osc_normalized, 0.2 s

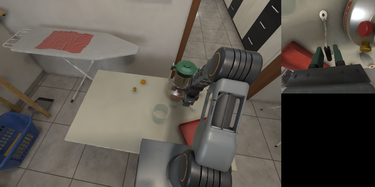R 478 -50 83, -1 0 -100, 99 -10 -1, 30. Base. Camera 11 177 812, 56 8 -83, 15 -99 0

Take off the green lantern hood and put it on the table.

[0.000, 0.000, 0.000, 0.000, 0.000, 0.000, 0.37, 0.000, 0.000, 0.000]
